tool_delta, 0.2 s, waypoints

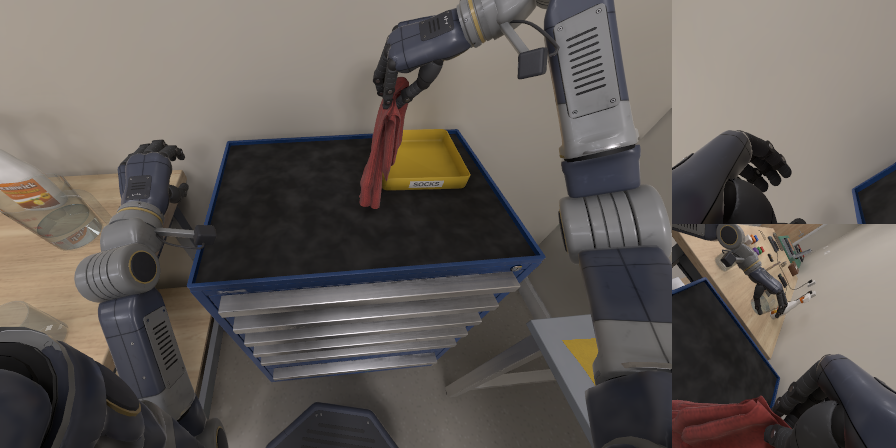R 92 220 456, -19 90 38, -98 -17 -9, 3, tips 18 33 124, 22 52 126, 2 50 126, -13 47 122, -28 48 109. L -300 343 417, -12 57 81, 8 82 -57, 42, tips 15 -18 124, 21 -76 125, 4 -75 126, -13 -76 122, -28 -78 109. Base. Head 7 50. Camera 662, 0 77 64, 100 0 0

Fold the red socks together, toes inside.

R507515516500500501497t503543476i496472485m503485491r500500500l500500500 L500500500500500500501t500500500i500500500m500500500r500500500l500501500 B500500500
